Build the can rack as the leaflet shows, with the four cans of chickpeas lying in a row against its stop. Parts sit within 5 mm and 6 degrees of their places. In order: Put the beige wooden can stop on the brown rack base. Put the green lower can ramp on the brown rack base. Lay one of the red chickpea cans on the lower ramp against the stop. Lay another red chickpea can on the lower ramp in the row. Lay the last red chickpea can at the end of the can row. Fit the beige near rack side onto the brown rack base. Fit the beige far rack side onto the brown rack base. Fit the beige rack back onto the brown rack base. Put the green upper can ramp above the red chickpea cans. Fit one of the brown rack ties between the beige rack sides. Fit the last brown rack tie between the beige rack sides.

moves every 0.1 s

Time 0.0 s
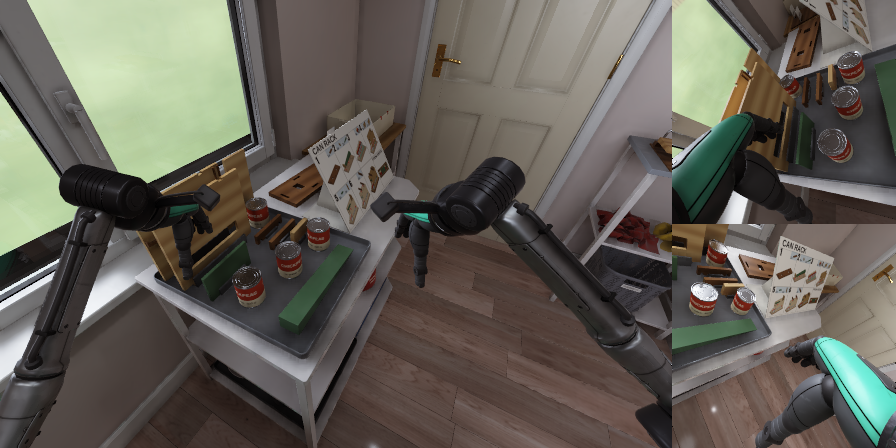C539 R534589338500600501492499600096t515488623i521606624m504606625r487607622l472604602e595583268 L437593345500600501509501400096t515512623i521394624m504394625r487393622l472396602e419594254 E495531

hold
B501497500
B505489500
B510479500
B516468500
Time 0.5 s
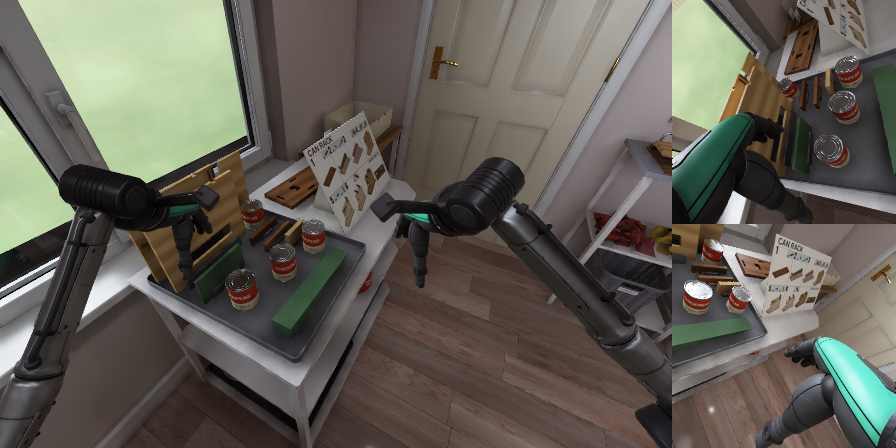C539 R534589338500600501492499600096t515488623i521606624m504606625r487607622l472604602e595583268 L437593345501600501509501400096t515512623i521394624m504394625r487393622l472396602e418594254 E495531

B520459500
B523451500
B526445500
B528441500
B529440500
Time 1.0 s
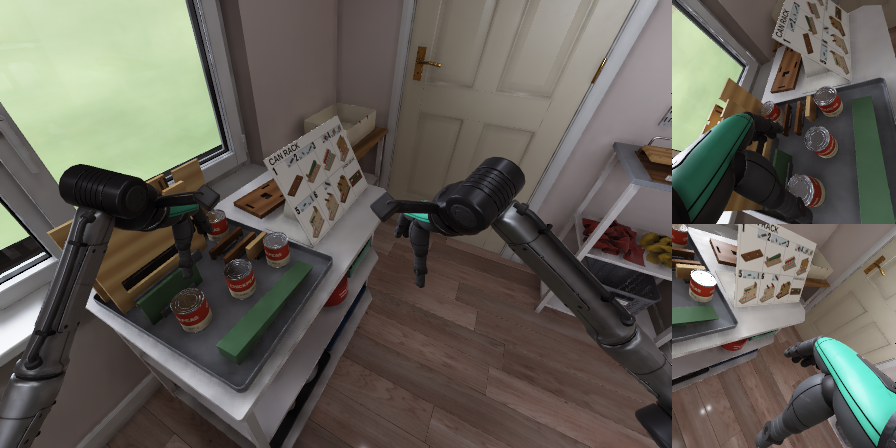C539 R534589338500600501492499600096t515488623i521606624m504606625r487607622l472604602e592583266 L437593345500600501509501400096t515512623i521394624m504394625r487393622l472396602e416594252 E495531

B529440500
B529441500
B526445500
B523452501
B519460501
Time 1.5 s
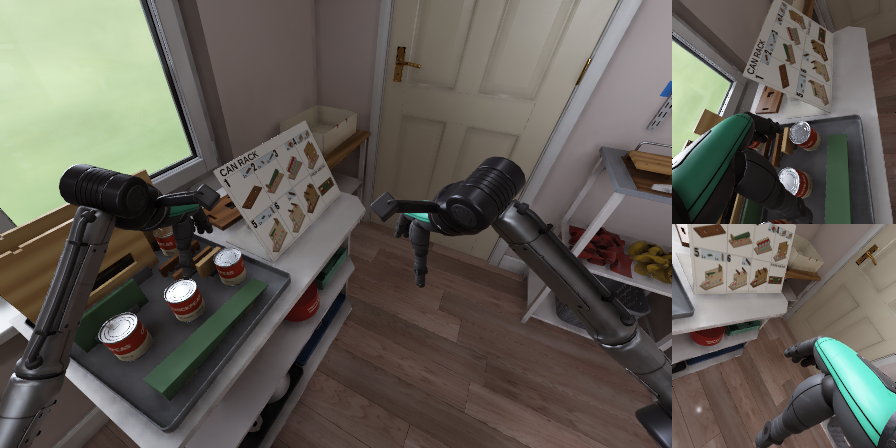C540 R534589338499600500492500600096t515488623i521606624m504606625r487607622l472604602e595583267 L436593345500600501509501400096t515512623i521394624m504394625r487393622l472396602e418594254 E495531

B515470500
B509480500
B504491500
B502497500
B504498500
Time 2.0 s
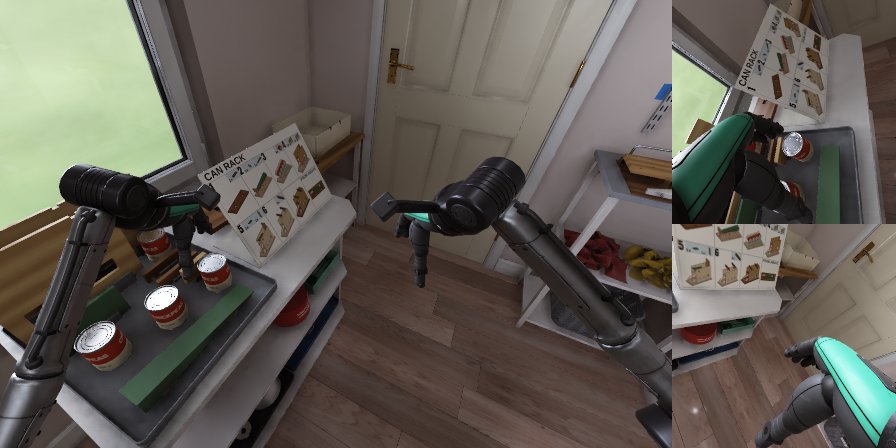C539 R534589338500600501492499600096t515488623i521606624m504606625r487607622l472604602e596583268 L437593345500600501509501400096t515512623i521394624m504394625r487393622l472396602e419594254 E495531

L499500500 B506496500
B509495500
B511493501
B514492502
B516490502
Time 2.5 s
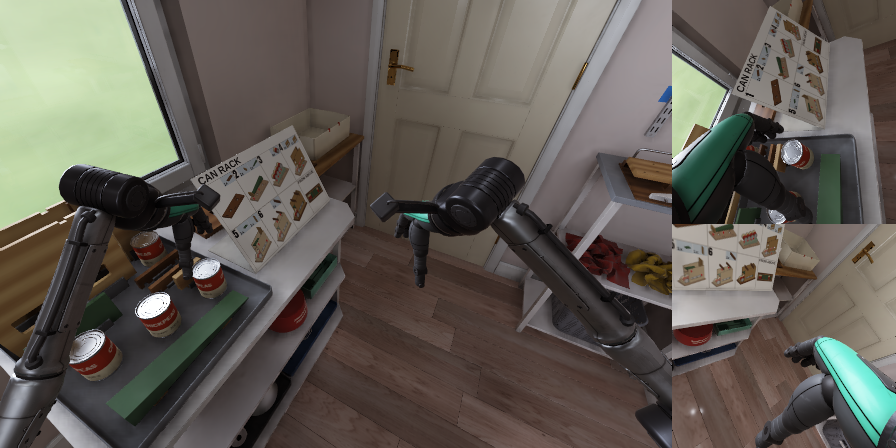C539 R534589338500600501492499600096t515488623i521606624m504606625r487607622l472604602e595583267 L437593345500600501509501400096t515512623i521394624m504394625r487393622l472396602e419594254 E495531

B519489501
B521487502
B524486502
B526484502
B528482502
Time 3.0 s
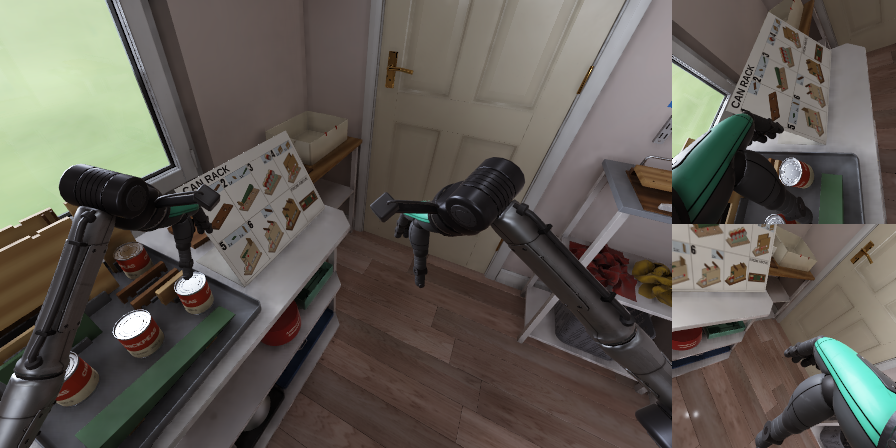C539 R534589338500600501492499600096t515488623i521606624m504606625r487607622l472604602e596583268 L437593345500600501509501400096t515512623i521394624m504394625r487393622l472396602e419594254 E495531

B530481503
B533480503
B534479503
B536478503
B537477503
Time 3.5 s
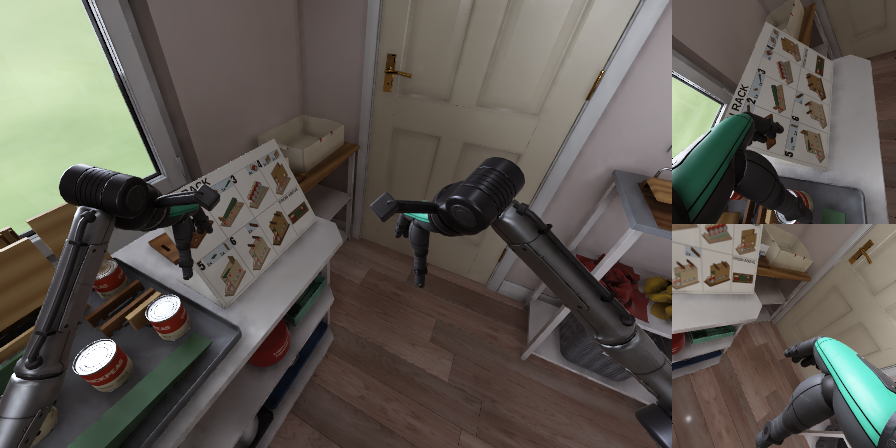C539 R534589338500600501492499600096t515488623i521606624m504606625r487607622l472604602e595583266 L437593345500600501509501400096t515512623i521394624m504394625r487393622l472396602e418594252 E495531

B539476503
B540475503
B542475503
B543474504
B543473504
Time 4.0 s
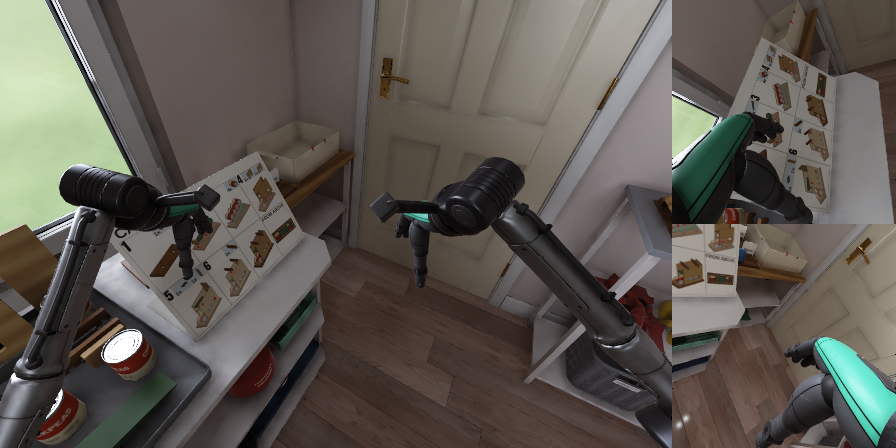C539 R534589338500600501492499600096t515488623i521606624m504606625r487607622l472604602e594583265 L437593345500600501509501400096t515512623i521394624m504394625r487393622l472396602e418594252 E495531

B544473504
B545473504
B545472504
B545472504
B546472503
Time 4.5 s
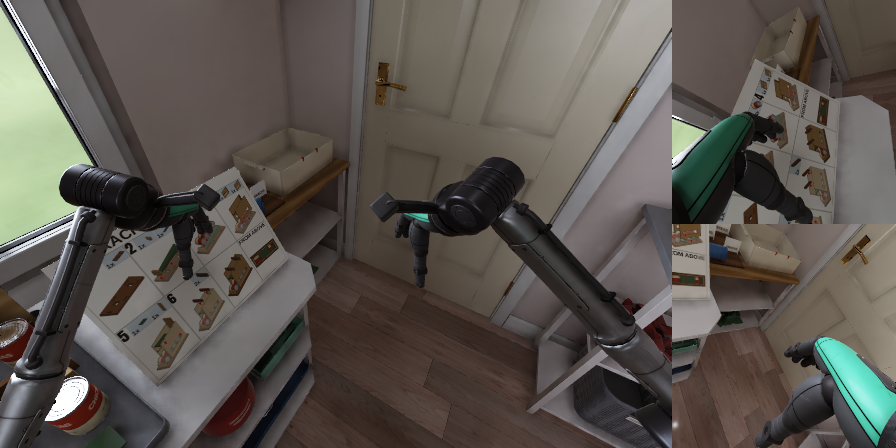C539 R534589338500600501492499600096t515488623i521606624m504606625r487607622l472604602e594583265 L437593345500600501509501400096t515512623i521394624m504394625r487393622l472396602e418594252 E495531

B546472503
B545472504
B544473504
R500499499 B544473504
B544473504
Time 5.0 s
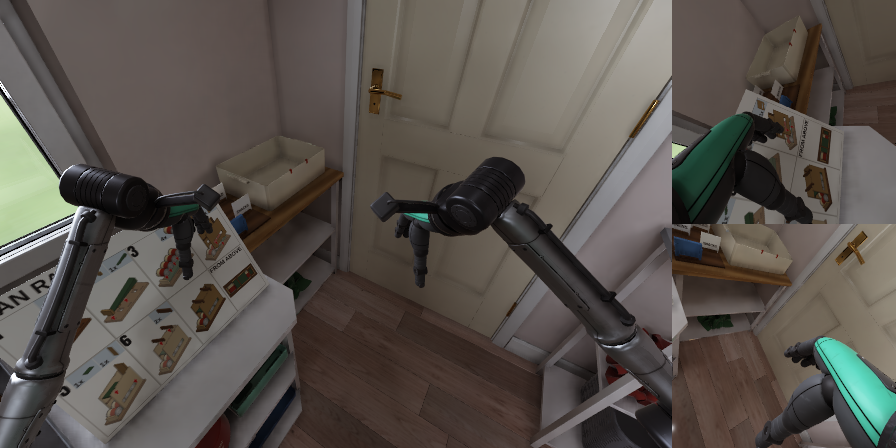C539 R534589338500600501492499600096t515488623i521606624m504606625r487607622l472604602e594583265 L437593345500600501509501400096t515512623i521394624m504394625r487393622l472396602e418594252 E495531

B543473504
B542474503
B541475503
B539476503
B537477503
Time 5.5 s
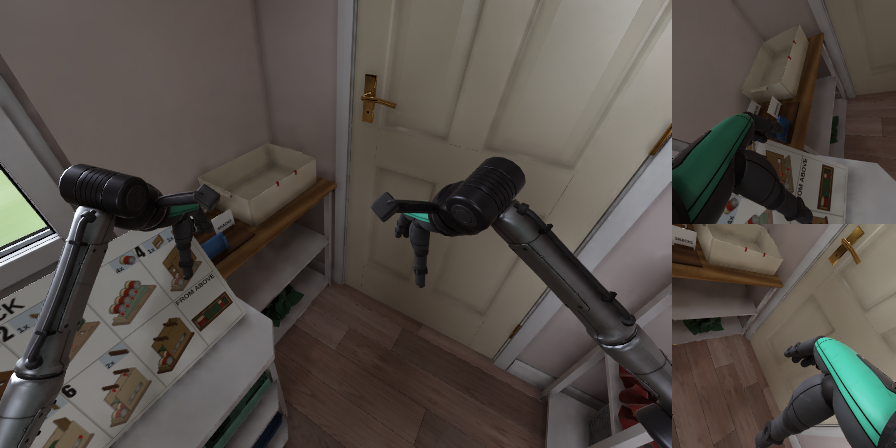C540 R534589338500600500492500600096t515488623i521606624m504606625r487607622l472604602e594583266 L437594345500600501509501400096t515512623i521394624m504394625r487393622l472396602e418594252 E495531

B536478503
B535479503
B533480503
B531481503
B528482502
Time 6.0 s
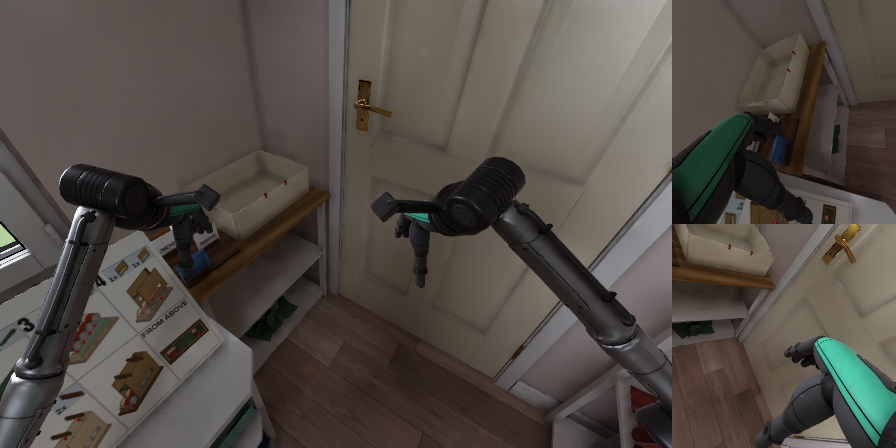C540 R534589338500600500492500600096t515488623i521606624m504606625r487607622l472604602e595583266 L437594345500600501509501400096t515512623i521394624m504394625r487393622l472396602e418594252 E495531

B526484502
B524485502
B522487502
B520488502
B517489502
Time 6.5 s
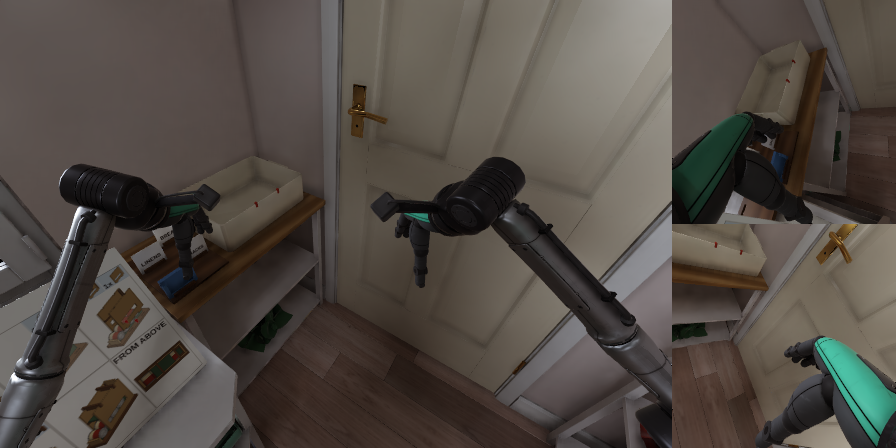C539 R534589338500600500492499600096t515488623i521606624m504606625r487607622l472604602e595583267 L437594345500600501509501400096t515512623i521394624m504394625r487393622l472396602e419594253 E495531

B515491501
B512493501
B509494501
B506496501
B504498500
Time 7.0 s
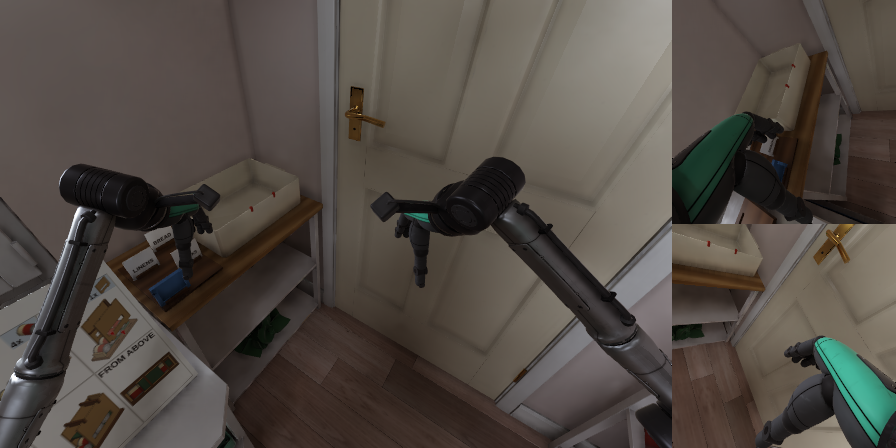C540 R534589338500600500492500600096t515488623i521606624m504606625r487607622l472604602e595583268 L437594345500600501509501400096t515512623i521394624m504394625r487393622l472396602e419594254 E495531

hold
hold
hold
R500503500e498505500 L500503500
R500511500e496515501 L500511500e500511501
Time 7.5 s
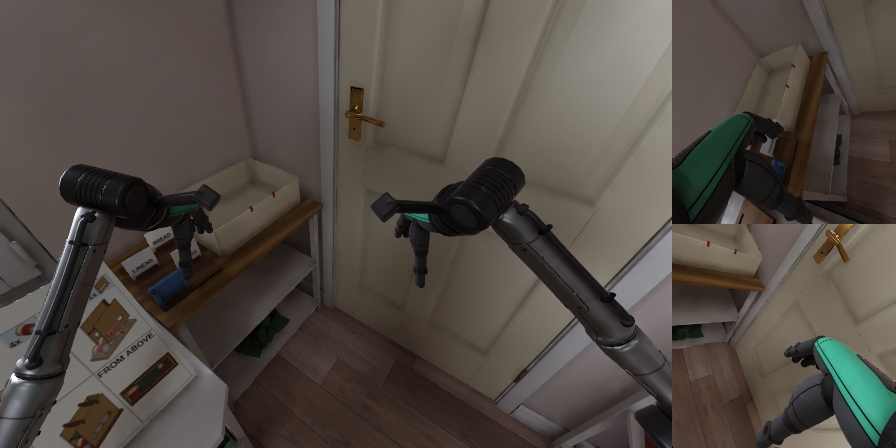C540 R534590338500600501492499600096t515488623i521606624m504606625r487607622l472604602e595583268 L437594345500600501509501400096t515512623i521394624m504394625r487393622l472396602e419594254 E495531

R500521500499500500500e495526502 L500521500499500500500e499521502
R500526501e495532502 L500527501e499527503
R500528501e496533502 L500528501e499528502
R500526500e497531503 L500525500500500500500e498527503
R500522499e497530505 L500522499e498527504
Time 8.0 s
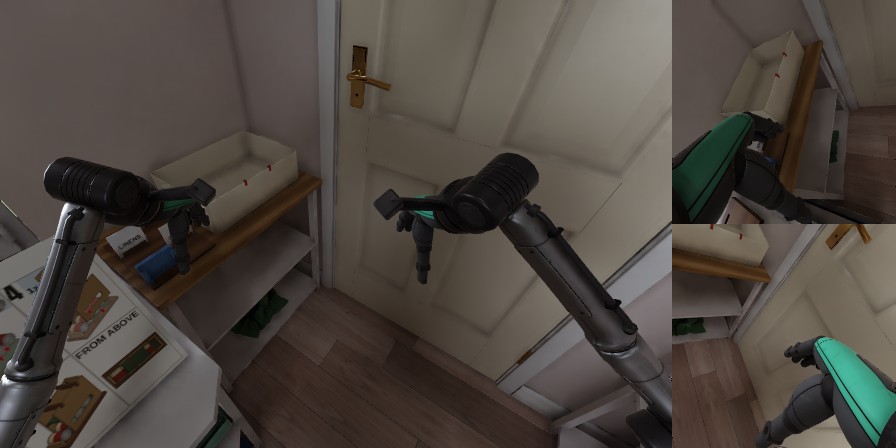C543 R535589332500600500492500600096t515488623i521606624m504606625r487607622l472604602e594584261 L437594338500600500509500400096t515512623i521394624m504394625r487393622l472396602e419593248 E495531

R500519500500500500500e496529506 L500520500e498527506
R500520500e496530506 L500520500e498527505
R500519500e496530506 L500519500e498526506
R500514499e495528509 L500513499e498525509
R500505499501500500500e494522510 L500504499501500500500e498518510
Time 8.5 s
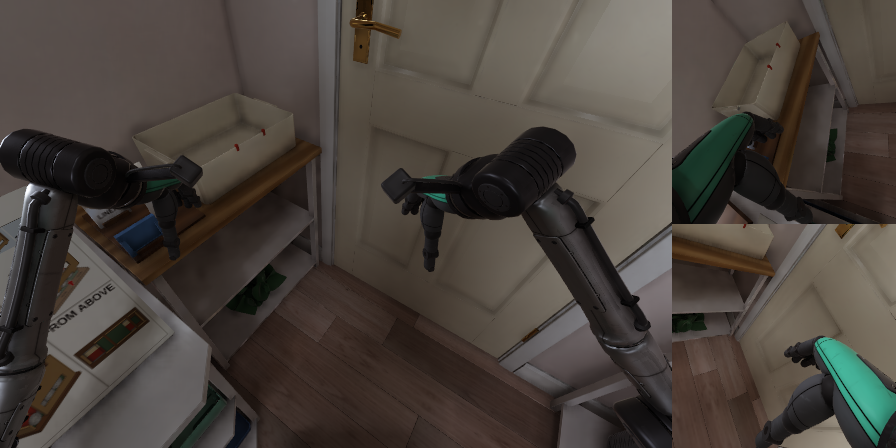C547 R536583324500600500492500600096t515488623i521606624m504606625r487607622l472604602e592584257 L438588331500600500509500400096t515512623i521394624m504394625r487393622l472396602e419592244 E495531

R500499500 L500498500
L500497500
R500499499
hold
hold
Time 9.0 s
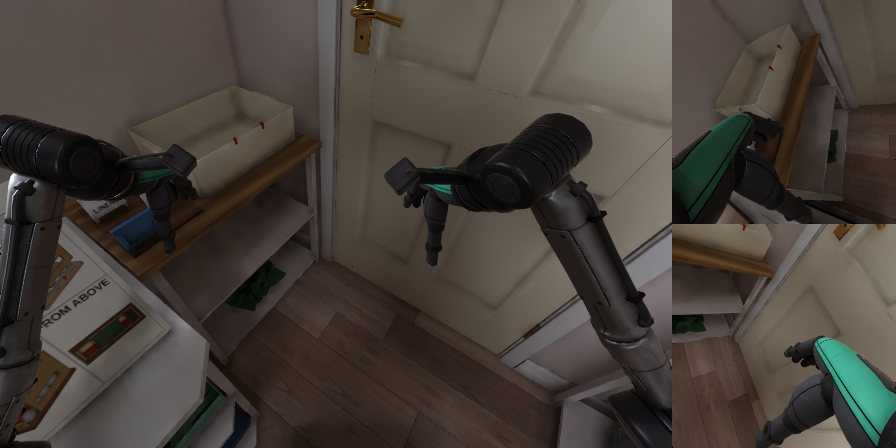C547 R536581324499600501492499600096t515488623i521606624m504606625r487607622l472604602e591586259 L438585331500600501509501400096t515512623i521394624m504394625r487393622l472396602e418592246 E495531

E509499
E530498
E562496
E596494
E625492
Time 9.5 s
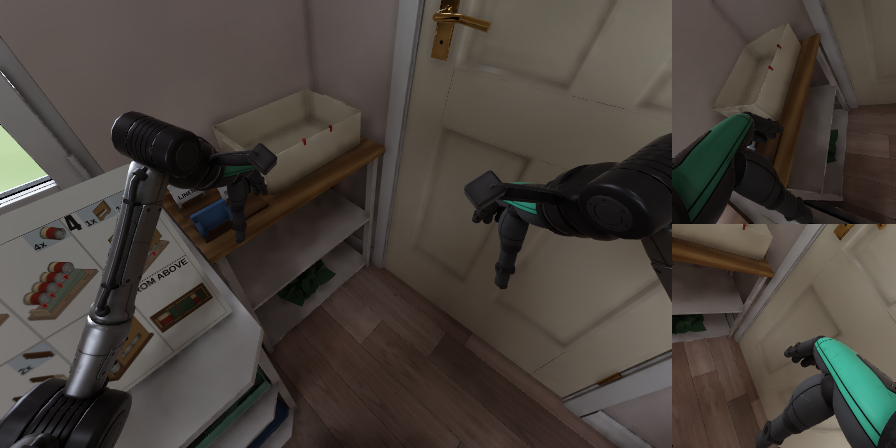C546 R560582311500600501518499598096t515488623i521606624m504606625r487607622l472604602e597586234 L467586343500600501483501401096t515512623i521394624m504394625r487393622l472396602e426593266 E511530

E644491
E651490
E646490
E629491
E602493
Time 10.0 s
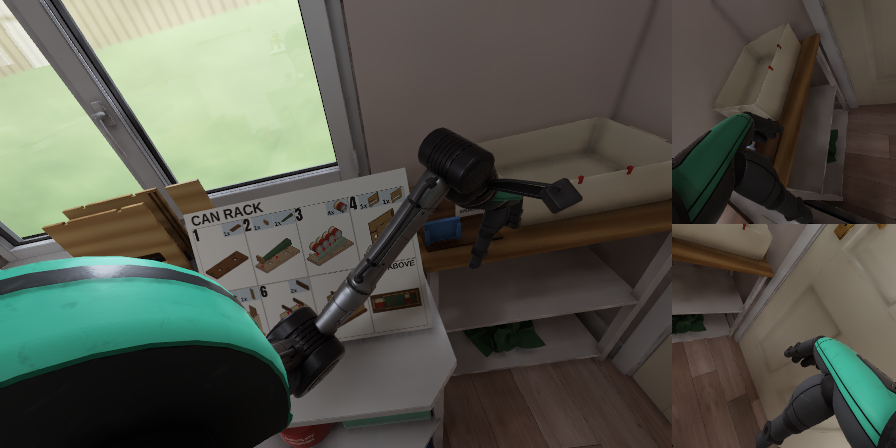C536 R601586249500600501579500561096t515488623i521606624m504606625r487607622l472604602e577590167 L554590335501600500421501439096t515512623i521394624m504394625r487393622l472396602e472596305 E554527

E566496
hold
hold
hold
hold
hold
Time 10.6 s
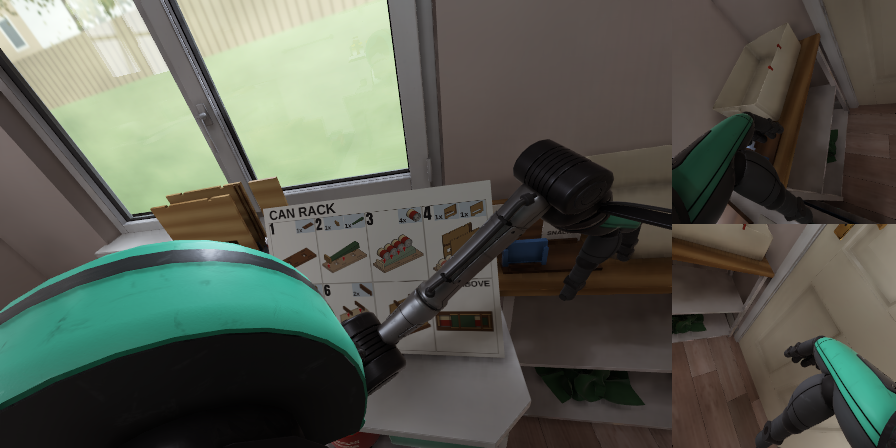C533 R603587231500600501589500546096t515488623i521606624m504606625r487607622l472604602e565591154 L572591324501600500412501453096t515512623i521394624m504394625r487393622l472396602e485598309 E563527

hold
L500497514499499499500t500499500i500501500m500501500r500501500l500501500
L500494530497498498500t500494501i500506501m500507500r500507500l500505503
L499491543496497496500t500489501i500511501m500512500r500512500l500508504
L497490549496496495500t500485501i500514501m500512500r500512500
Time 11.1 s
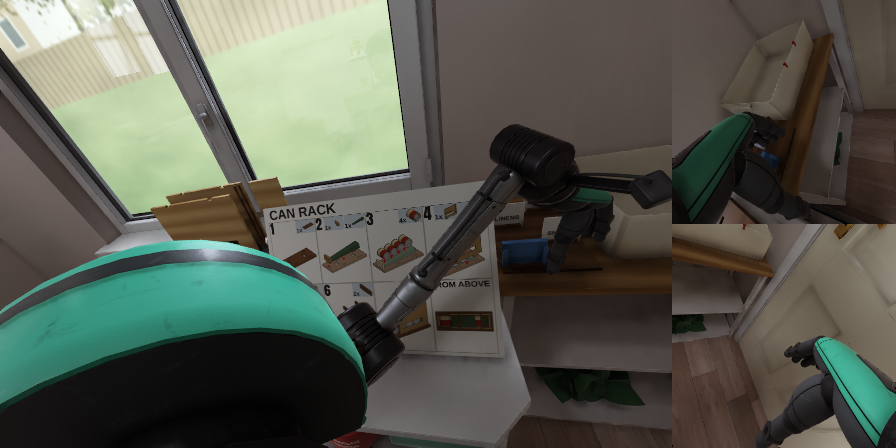C533 R603587231500600501589500546096t515488623i521606624m504606625r487607622l472604602e565591154 L572589337504600496413502450084t515503624i521404626m504403625r488403622l472402606e486596311 E563527

L493489552497496494500t500487500i500512500m500512500r500512500l501507503
L488490553498495494500t500488500i500511500m500512500r500512500l501507503
L482492551500495493500t500487500i500511500m500512500r500512500l500511502
L477492549501494493500t500487500i500511500m500512500r500512500l500514501
L471493546503494493500t500490500i500512500m500512500r500512500l500512500
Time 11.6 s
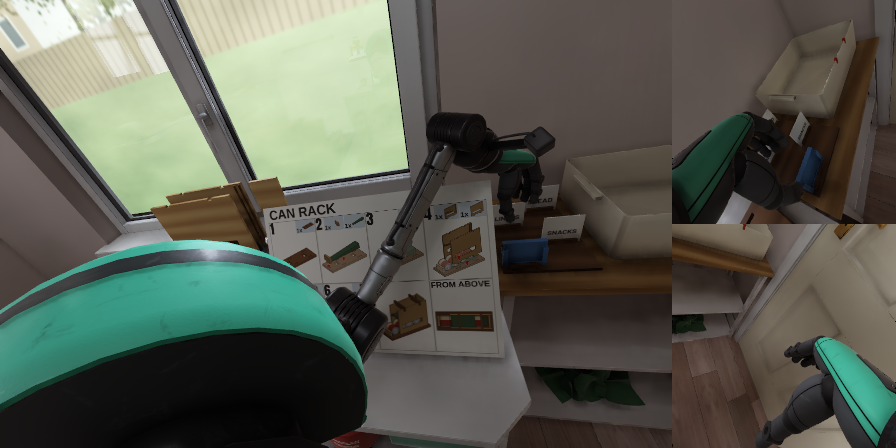C533 R603587231500600501589500546096t515488623i521606624m504606625r487607622l472604602e565591154 L563584364516599495419510443045t515482624i521423626m504423625r488422622l473419609e481592318 E563527

L466494543504494494500t500491500i500507500m500511500r500511500l500511500
L462495539505493495500t500498500i500506500m500505500r500505500l500505500
L459495535505493495500t500497500i500504500m500503500r500503500l500505500
L456496531506492496500t500498499i500503499
L454496527506492497500t501487497i500507498m500505499e479506493
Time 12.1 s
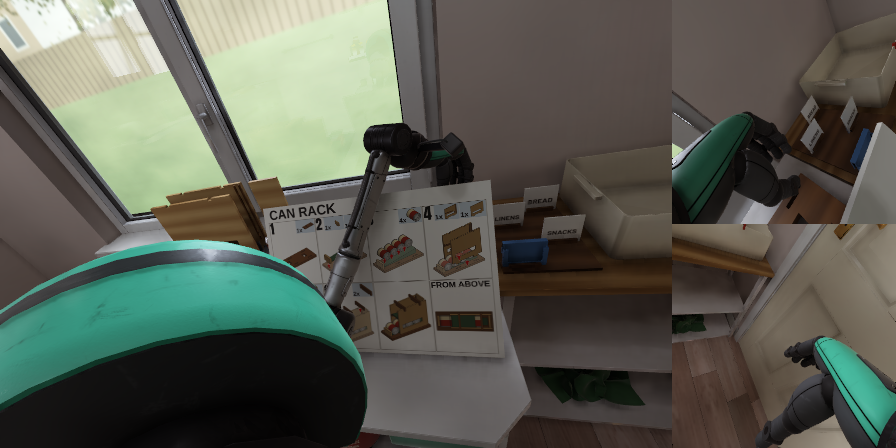C533 R603587231500600501589500546096t515488623i521606624m504606625r487607622l472604602e565591154 L542581383525597507428523434029t515475624i521432625m504431625r488431622l472429609e469594318 E563527

L451496524506492499500t500499500i500501500m500501500e481506492
L450497521506492500500t500493499i500504500m500502500
L448498518505491501500t499505501i500497501m500498500
L447498515504491501500
L447498513503491502500
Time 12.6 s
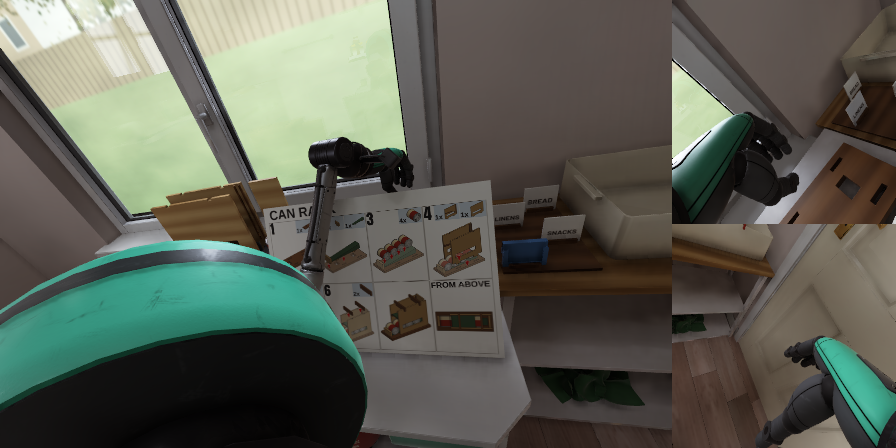C533 R603587231500600501589500546096t515488623i521606624m504606625r487607622l472604602e565591154 L518580393524595518438530427026t515473624i521433625m504432625r488431622l472429609e459597313 E563527

L447498510503491503500
L447499508502491503500
L446501506500491503500
L446502505499491504500
L446502503498491504500
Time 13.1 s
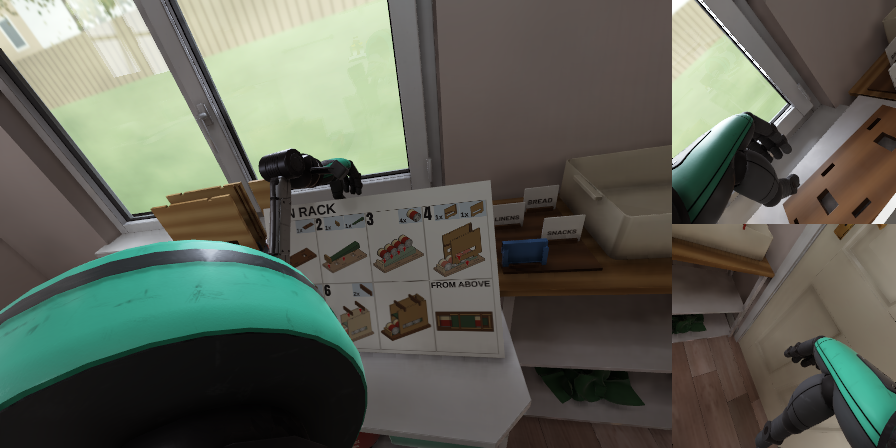C533 R603587231500600501589500546096t515488623i521606624m504606625r487607622l472604602e565591154 L486580397515596524450528418028t515475624i521432625m504431625r488431622l472429609e450598309 E563527

L446504500497491504500
L446505499496491504500
L446507497495491504500
L446508496493491504500
L446511494492491503500
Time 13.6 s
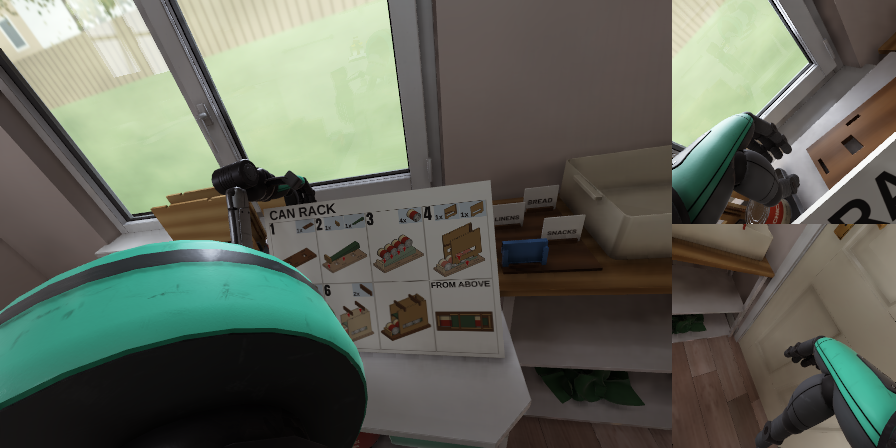C533 R603587231500600501589500546096t515488623i521606624m504606625r487607622l472604602e565591154 L457584396506598516463517409028t515475624i521432625m504431625r488431622l472429609e442597305 E563527

L447512491491491503500
L449514488490492503500
L450515486489492503500
L452517483488492503500
L454519480487493503500
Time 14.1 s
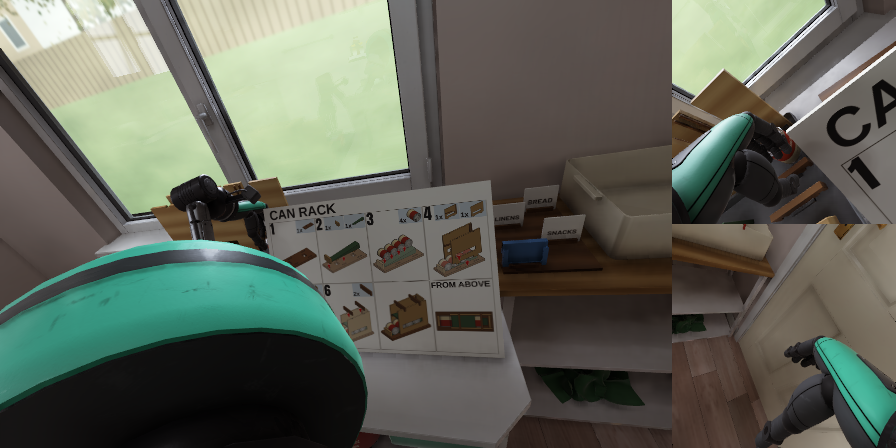C533 R603587231500600501589500546096t515488623i521606624m504606625r487607622l472604602e565591154 L431592388500600498477498403028t515475624i521432625m504431625r488431622l472429609e435595302 E563527

L457520477486494503500e489497493
L461521475487495503500
L469521477489496503500
L478520481491498502500
L487517488494499502500
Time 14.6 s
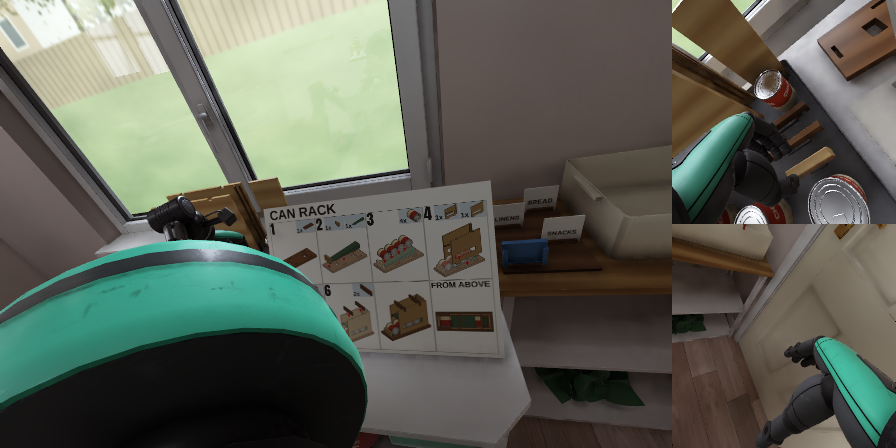C533 R603587231500600501589500546096t515488623i521606624m504606625r487607622l472604602e565591154 L415603376498598479484479404028t515475624i521432625m504431625r488431622l472429609e430595297 E563527

L494513495
L498507498
hold
hold
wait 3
L501499501
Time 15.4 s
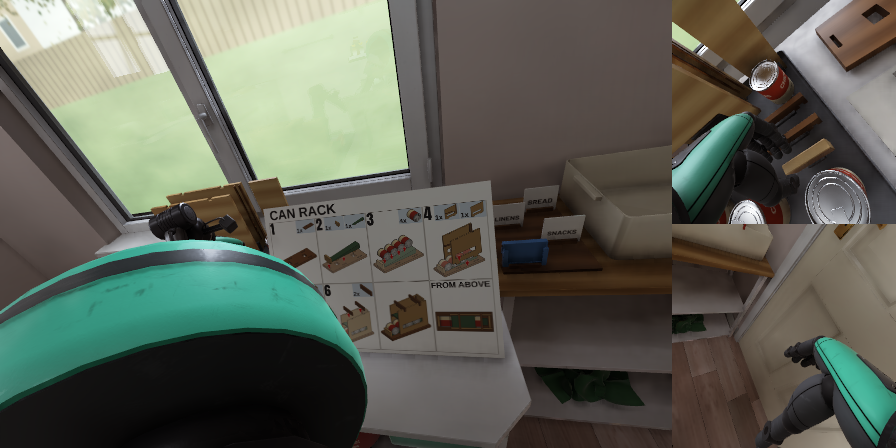C533 R603587231500600501589500546096t515488623i521606624m504606625r487607622l472604602e565591154 L413606375496597477485476404028t515475624i521432625m504431625r488431622l472429609e430595295 E563527

hold
hold
hold
L500505500
L499511500499499500500
L499515500
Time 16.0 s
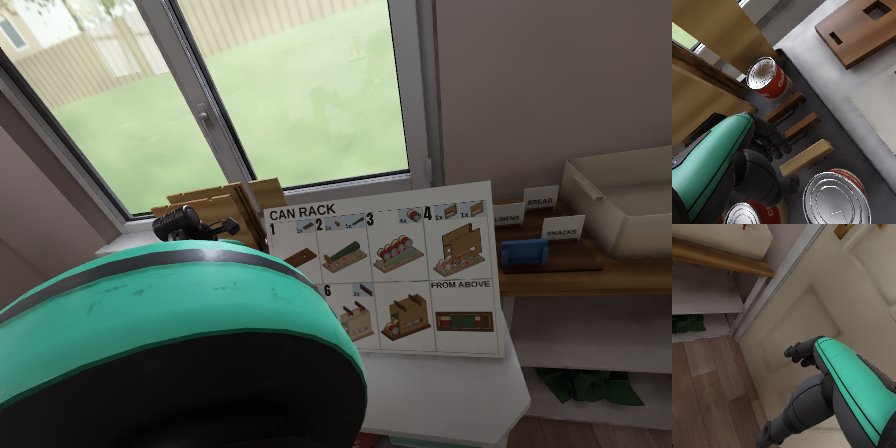C533 R603587231500600501589500546096t515488623i521606624m504606625r487607622l472604602e565591154 L413609375497597476485475404028t515475624i521432625m504431625r488431622l472429609e430596295 E563527

L500516500
L500516500
L500515500
L500512500
L500510500
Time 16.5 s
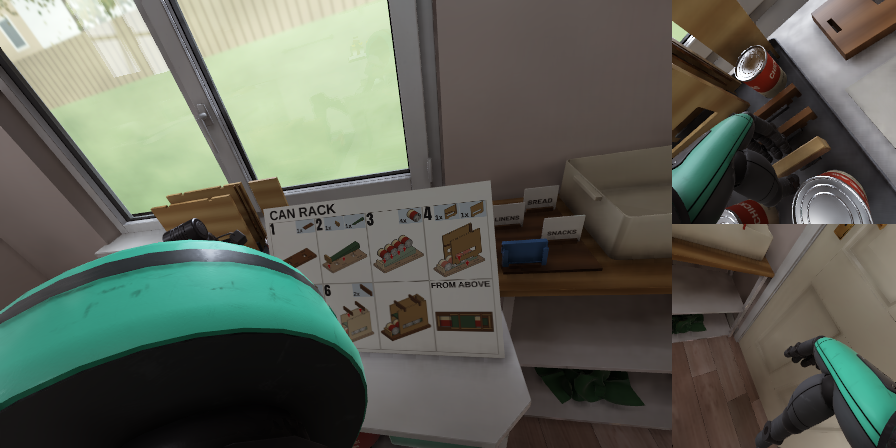C533 R603587231500600501589500546096t515488623i521606624m504606625r487607622l472604602e565591154 L413616375497597476485475404028t515475624i521432625m504431625r488431622l472429609e432598292 E563527

hold
hold
hold
Lt500496500i500505500m500504500r500505500l500505500
L500500499501499501500
Lt500496500i500505500m500504500r500505500l500505500
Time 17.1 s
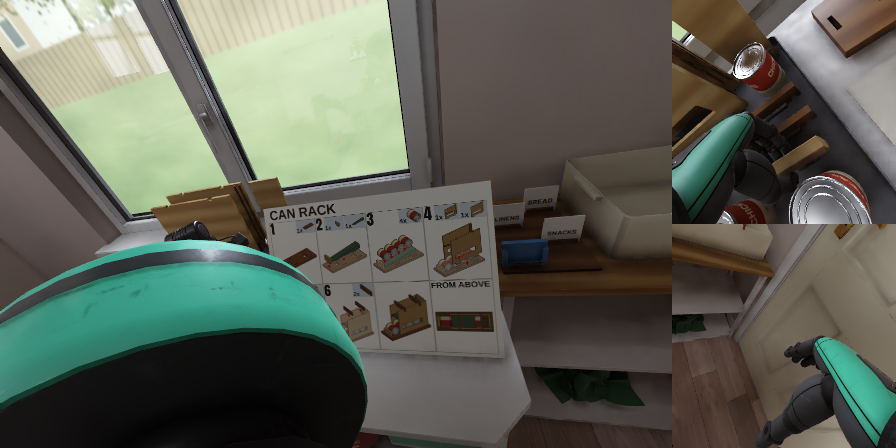C533 R603587231500600501589500546096t515488623i521606624m504606625r487607622l472604602e565591154 L413617375496597476486476404021t515471624i521436625m504435625r488435622l472433609e432598292 E563527

L500500500500500500500t500497500i500505500m500504500r500505500l500505500
Lt500497500i500505500m500504500r500505500l500505500
Lt500497500i500506499m500504500r500505500l500505500
Lt500501500i500501499m500504500r500505500l500505500
Lm500505500r500505500l500505500
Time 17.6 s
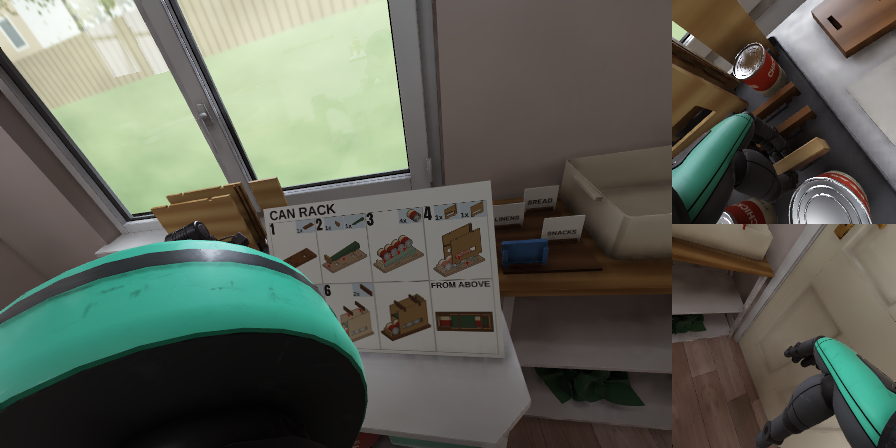C533 R603587231500600501589500546096t515488623i521606624m504606625r487607622l472604602e565591154 L413617375496597476486476404016t515471624i521440625m504440625r488443622l472441609e432598292 E563527

Lt500497500i500502500m500499500
Lt501491498i500504499m500499499
Lt501487497i500506499m500500499
Lt501491497m500502499r500502499
Lt500492498
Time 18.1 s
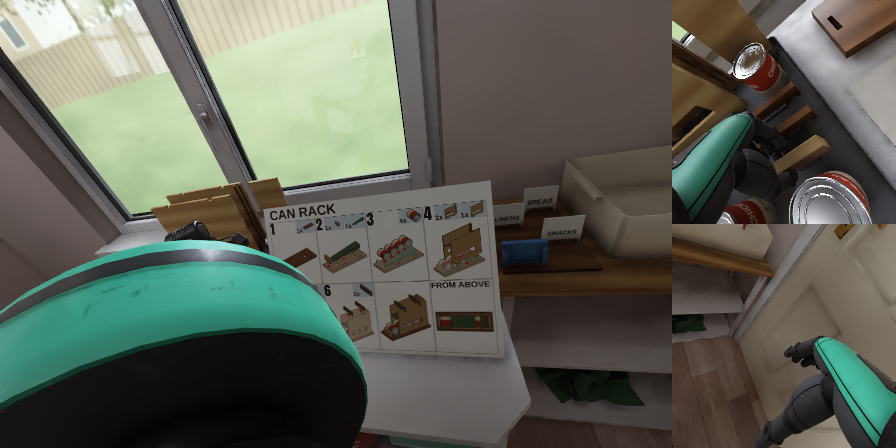C533 R603587231500600501589500546096t515488623i521606624m504606625r487607622l472604602e565591154 L413617375496597476486476404013t515468624i522440626m504440625r487445622l472444609e432598292 E563527

Li499507497m500503499
L500500499
hold
hold
R502501503502498504500 L499493499
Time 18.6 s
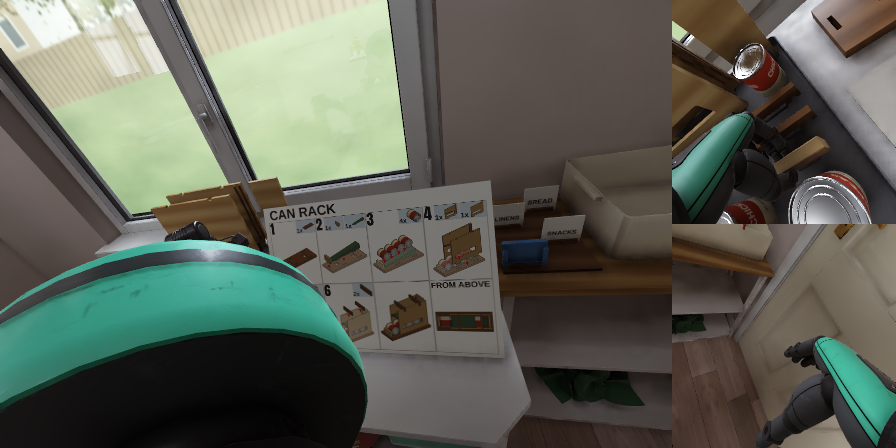C533 R603587231500600501589500547096t515488623i521606624m504606625r487607622l472604602e565591154 L413617375496597476486476404013t515469624i521441625m504440625r487445622l472444609e432598291 E563527

R504503507503497508500 L499486499502500499500
R506504510505496512500 L500480501505499497500
R505505513506495514500 L501477501508498495500
R503505516507495515500 L501476502511498493500
R500504519508496515500 L501477502514497491500
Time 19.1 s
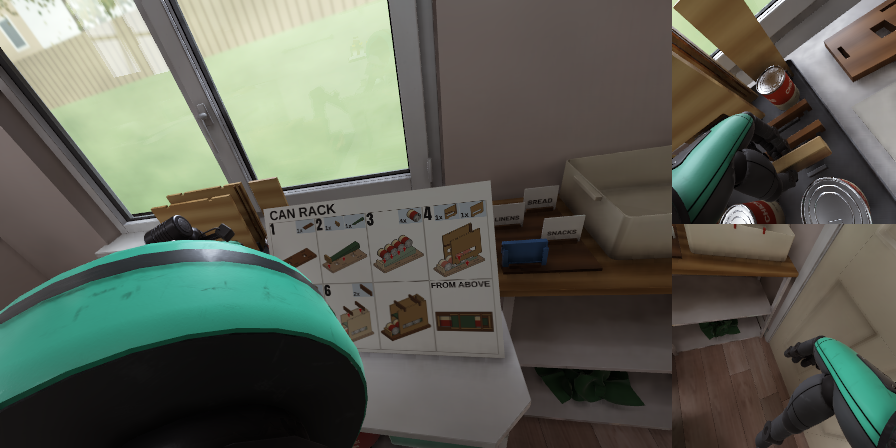C533 R605590239476596510582515555096t515488623i521606624m504606625r487607622l472604602e566592161 L413607376505599490487491401013t515469624i521442625m504440625r487446622l472444609e433599292 E563527

R497504522508497516500e504501516 L501478503516497490500
R493505525507498517500e506497513 L501478502516496490500
R490505528506499517500e504499517 L501477502516495490500
R486504531506500517500 L501475503516494491500
R482506535505500517500 L501476503516493491500
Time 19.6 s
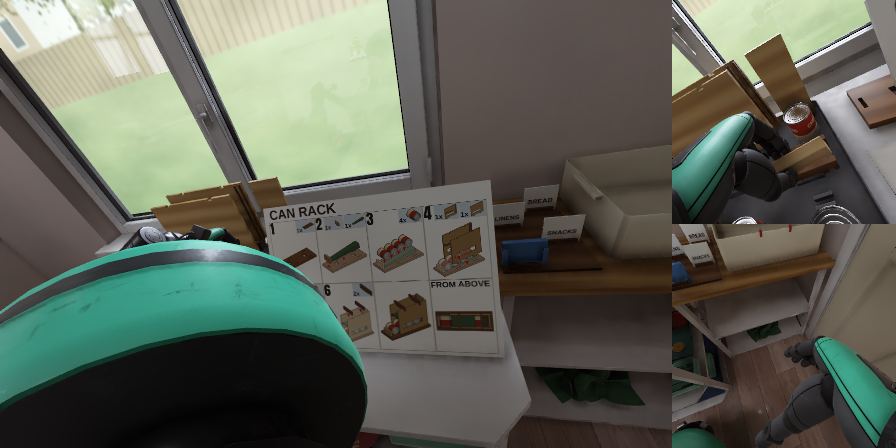C533 R599591252449584518574532559096t515488623i521606624m504606625r487607622l472604602e567592171 L414595378520596517496519402013t515469624i521442625m504440625r487446621l472444609e441602292 E563527

R480506538504500517500 L501474503515492491500
R478506541502501517500 L501474503515492491500
R476507542500502517500e502495524 L502474503515491490500
R474508543498503517500e510488516 L502474503514490490500
R474509542496503517500e514484514 L502473503513490490500
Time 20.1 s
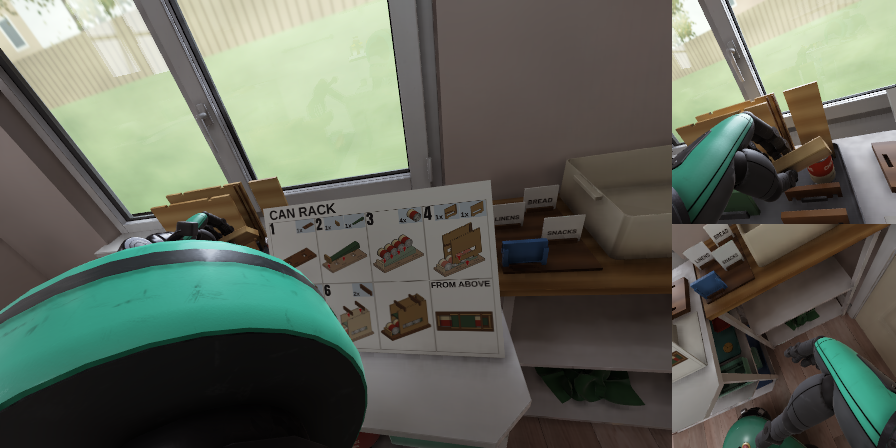C533 R586594273426564521562552559096t515488623i521606624m504606625r487607622l472604602e568591184 L416581381530583547516544411013t515469624i521442625m504440625r487446621l472444609e451605294 E563527

R475509541494503517500e514482517 L502473503513490490500
R476508539493504517500e513481520 L502474503513490490500
R477508536492504516500e509481522 L503475503513490490500
R478507533492504515500e503484526 L503476503513489489500
R480506530491505514500 L504476504513490489500
